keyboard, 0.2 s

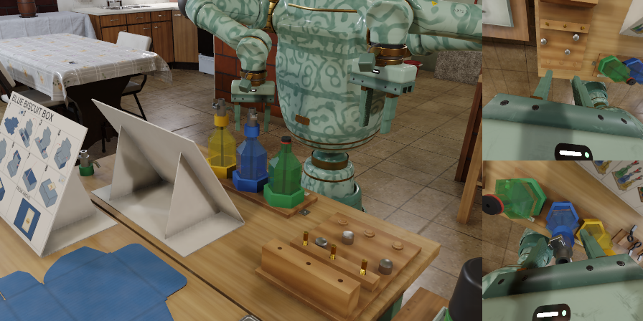R 32 398 1097, -1 100 0, -100 -1 4, 65. L 264 283 798, -2 100 0, -62 -1 78, 39. Base. Camera 590, 0 42 91, 100 -1 0

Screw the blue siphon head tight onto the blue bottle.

R> r1 x17
